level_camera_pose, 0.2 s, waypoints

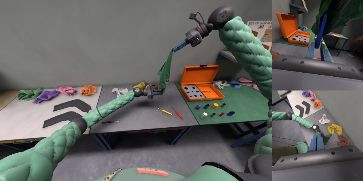R 230 201 549, -69 70 17, 24 0 97, 2. L 215 566 554, 100 0 -1, -1 0 -100, 20. Base. Head -5 44. Camera 1581, 0 70 71, 100 0 0
R558550387431570517524500597002 L554641389600500499499500400020 B500500500 E500500

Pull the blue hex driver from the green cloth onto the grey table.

R558550387431570517524500597004
